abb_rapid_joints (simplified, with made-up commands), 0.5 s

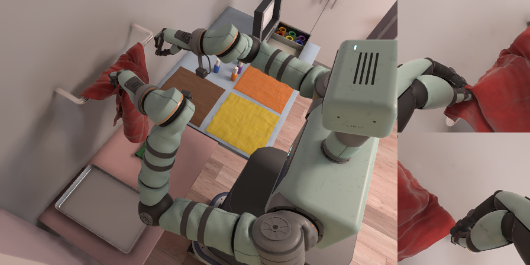R joints 78 32 -31 115 69 -130 101, 537 -55 431, 52 4 -85, 85 7 52, 0, tips 12 36 104, 18 43 106, 4 44 105. L joints 66 20 -7 119 65 -131 72, 538 107 431, 50 -11 -86, -84 18 -52, 0, tips 15 -50 101, 18 -61 105, 3 -57 104. Torso joints 268. Base. Camera 219 419 969, 16 -49 -86, -87 -48 11
T_ROB_R: MoveAbsJ [78.4,31.8,-31.3,115.1,69.1,-130.3,100.8], v10, fine, tool0;
T_ROB_R: g_MoveTo 0.0;
T_ROB_R: Set_thumb [12.0,36.1,104.2];
T_ROB_R: Set_index [18.1,42.9,105.7];
T_ROB_R: Set_middle [3.7,44.1,104.8];
T_ROB_L: MoveAbsJ [65.6,19.5,-6.6,118.9,65.1,-131.2,72.1], v10, fine, tool0;
T_ROB_L: g_MoveTo 0.0;
T_ROB_L: Set_thumb [14.9,-49.8,101.2];
T_ROB_L: Set_index [17.9,-60.9,104.8];
T_ROB_L: Set_middle [3.4,-56.5,104.0];
Set_torso [267.5];
Set_base [0.0,0.0,0.0];

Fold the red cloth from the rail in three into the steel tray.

T_ROB_R: Set_thumb [13.2,40.5,102.7];
T_ROB_R: Set_index [18.1,39.8,104.7];
T_ROB_R: Set_middle [3.7,44.1,104.4];
T_ROB_L: Set_thumb [16.7,-66.5,91.4];
T_ROB_L: Set_index [17.4,-48.9,101.8];
T_ROB_L: Set_middle [3.6,-52.4,102.9];
